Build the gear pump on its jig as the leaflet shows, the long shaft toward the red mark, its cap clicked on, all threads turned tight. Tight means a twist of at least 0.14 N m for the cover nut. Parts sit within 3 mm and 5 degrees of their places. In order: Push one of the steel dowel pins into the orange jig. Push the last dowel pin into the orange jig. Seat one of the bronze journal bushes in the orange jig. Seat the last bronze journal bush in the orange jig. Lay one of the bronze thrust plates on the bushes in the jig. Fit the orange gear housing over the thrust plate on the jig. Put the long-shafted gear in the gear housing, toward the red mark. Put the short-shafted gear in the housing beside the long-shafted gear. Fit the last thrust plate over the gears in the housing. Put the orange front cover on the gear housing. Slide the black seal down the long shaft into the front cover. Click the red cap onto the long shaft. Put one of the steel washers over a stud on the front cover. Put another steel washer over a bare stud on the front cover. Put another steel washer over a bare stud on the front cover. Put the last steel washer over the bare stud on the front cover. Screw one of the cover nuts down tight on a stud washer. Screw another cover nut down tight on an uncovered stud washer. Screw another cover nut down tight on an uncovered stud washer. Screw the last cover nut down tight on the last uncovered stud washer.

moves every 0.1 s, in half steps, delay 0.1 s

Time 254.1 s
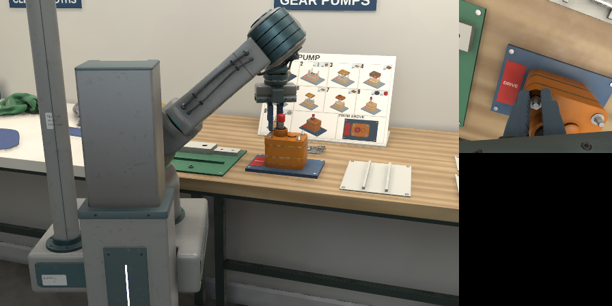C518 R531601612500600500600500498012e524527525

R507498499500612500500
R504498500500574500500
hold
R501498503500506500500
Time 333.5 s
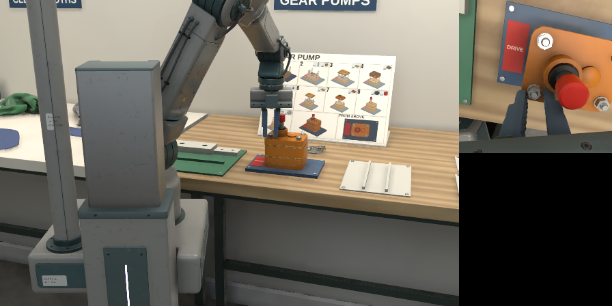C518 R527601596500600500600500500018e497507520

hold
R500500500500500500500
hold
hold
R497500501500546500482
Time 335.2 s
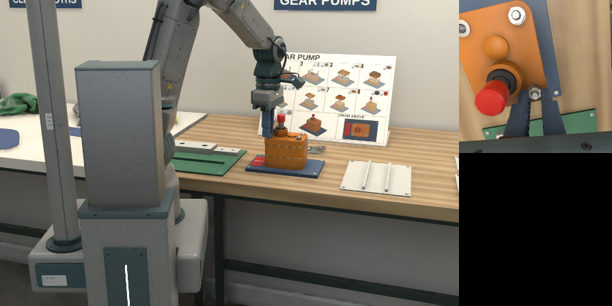C518 R525601598499600500454499411012e479499537

hold
R502498496500454500510
R501498494500406500506e505502489
R501500494500380500500
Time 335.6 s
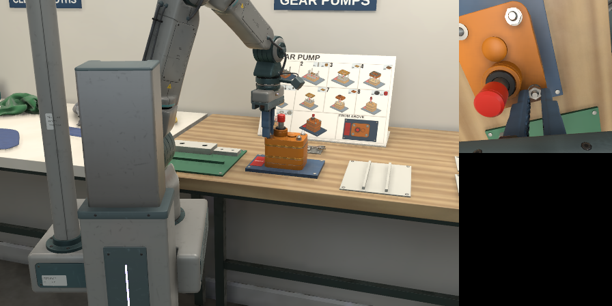C518 R525601598500600500460500408017e479499537

R498502495501378498500
R501500494500380500500
R503500493500380500500
R504500495500380500500e536514466
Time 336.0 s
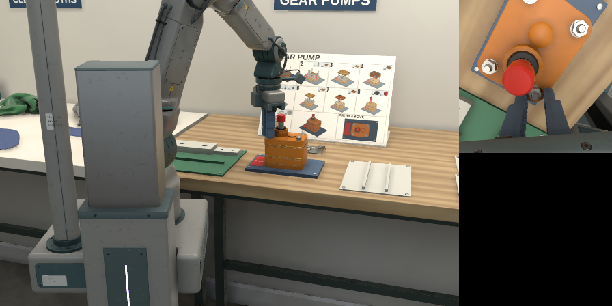C518 R525601596500600500542500409018e483500532

R504500495500380500500
R504500497500380500500
R505500498500388500500
R505500498500428500500
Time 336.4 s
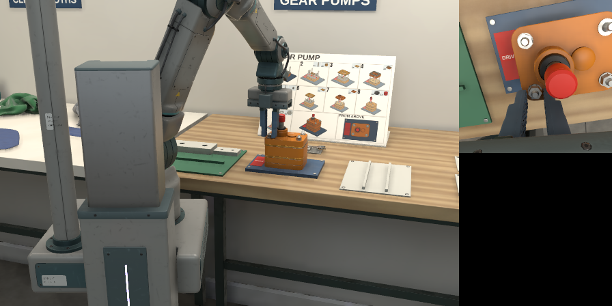C518 R526601596500600500595500470018e492504524

R502500501498470499500
hold
hold
hold
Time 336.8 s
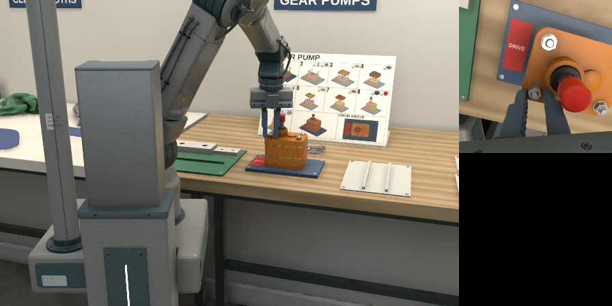C518 R527601596500600499600500503018e497507521

R496500498502548501482
R496500500500594500500
R495500502500618500500
R496500505500620500500
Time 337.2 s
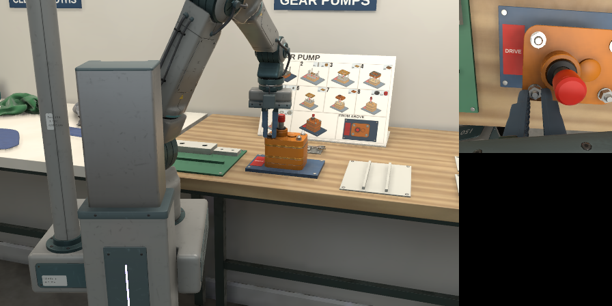C518 R526601596500600500596500473012e492504524

R497498505501620498500
R497498505500620500500
R499498506500620500500
R501498507500620500500
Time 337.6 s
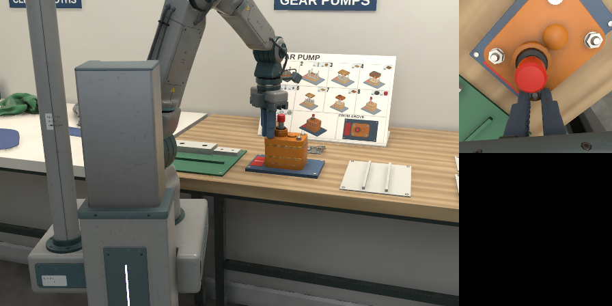C518 R525601596500600500544500410012e483500532

R502498505500620500500e477494527
R504498506501612498500
R503498504499574497500
hold
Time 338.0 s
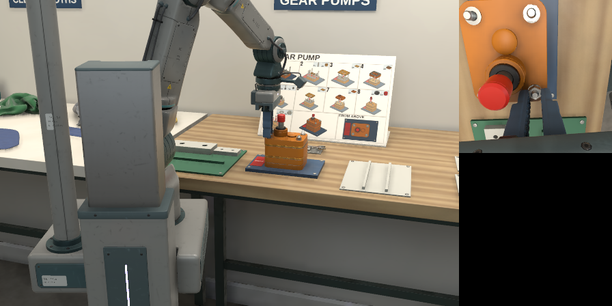C518 R525601598499600500464500407012e479499537

R503498499500506500500
hold
hold
R502498496500452500510
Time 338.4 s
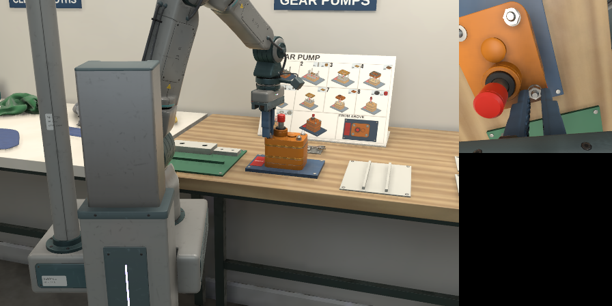C518 R525601598500600500451500413012e479499537

R501498494500406500506
R499500493500380500500e510502483
R499502493500380500500
R500500496500380500500
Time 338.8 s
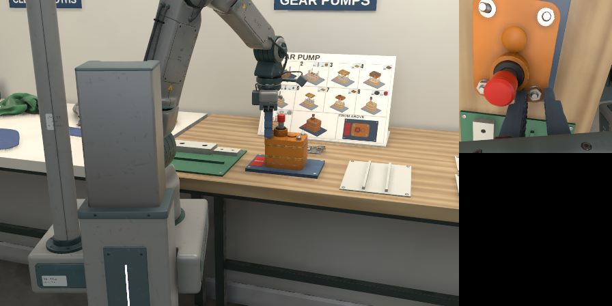C518 R525601597499600500501500400018e480499535

R503500493500380500500
R504500495500380500500e533512467
R504500495500380500500
R505500498500380500500
